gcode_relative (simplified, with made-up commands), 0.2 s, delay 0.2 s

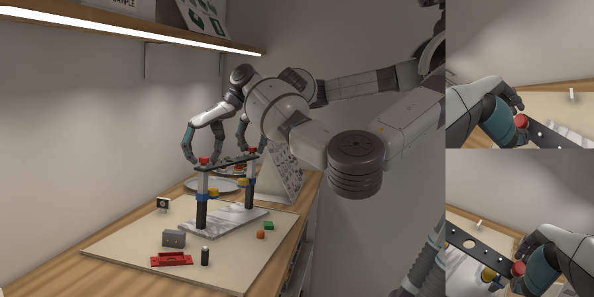R 619 77 1060, -1 0 -100, 94 -33 -1, 39, tips 21 28 153, 34 88 155, 9 88 154. L 708 322 1063, -1 1 -100, -83 -56 0, 42, tips 22 -27 154, 33 -90 155, 9 -89 155. Base. Camera 303 1468 1327, 28 -94 -19, -95 -30 5

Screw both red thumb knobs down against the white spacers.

T1 G91 G1 X0.1 Y0.2 Z0.9 A0.2 B-0.1 C19.1 S39.7
T2 G91 G1 X0.0 Y0.0 Z0.0 A0.0 B0.0 C0.7 S39.2
